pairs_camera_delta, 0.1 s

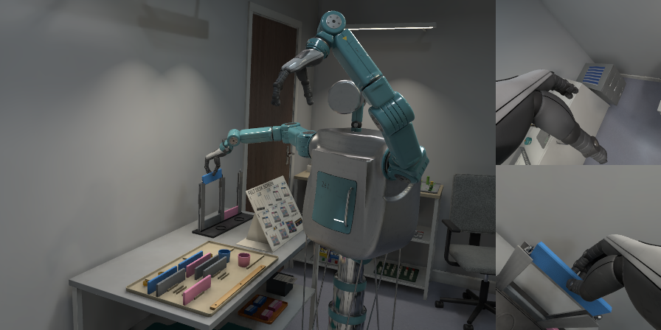R -179 43 2218, -6 97 24, -91 -15 39, 4, tips 17 39 122, 22 58 124, 4 57 123. L 120 -171 1169, -3 98 19, 84 -7 54, 96, tips 15 12 123, 21 -106 124, 4 -106 125. Base. Camera 750, 4 -98 -18

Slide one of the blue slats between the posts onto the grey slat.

R: position x=+0 y=+4 z=+2 rotation rx=-1.4 ry=-0.3 rz=+1.1 grip=-4 thumb thumb_x=+1 thumb_y=+14 thumb_z=-6 index index_x=-1 index_y=-8 index_z=-3 middle middle_x=+1 middle_y=-6 middle_z=-3 | L: position x=+0 y=+0 z=+0
